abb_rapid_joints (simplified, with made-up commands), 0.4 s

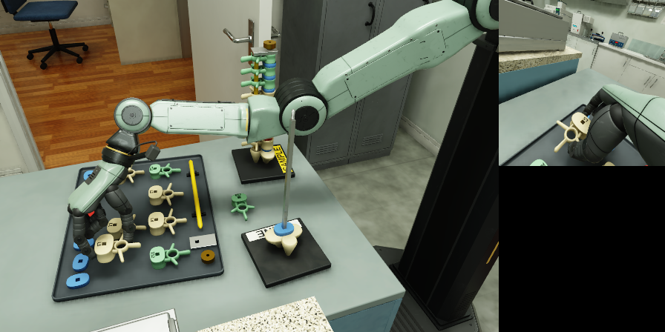R joints 11 53 44 34 -70 -25, 855 1 74, -7 34 -94, 96 28 3, 35, tips 20 19 149, 19 92 150, 8 54 76, -14 52 67. Torso joints 557. Base. Camera 766 610 686, -26 -75 -60, -95 32 0
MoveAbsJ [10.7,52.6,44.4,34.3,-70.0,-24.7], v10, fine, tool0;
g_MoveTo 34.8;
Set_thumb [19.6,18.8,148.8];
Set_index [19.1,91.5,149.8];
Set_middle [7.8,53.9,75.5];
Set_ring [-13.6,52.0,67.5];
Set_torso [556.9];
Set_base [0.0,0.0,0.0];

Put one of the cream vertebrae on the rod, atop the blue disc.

MoveAbsJ [10.7,52.5,44.7,34.2,-70.2,-24.6], v150, fine, tool0;
g_MoveTo 19.3;
Set_thumb [20.8,35.3,146.8];
Set_index [21.8,76.0,148.0];
Set_middle [7.8,53.2,76.0];
Set_ring [-13.6,52.3,67.5];
Set_torso [598.3];
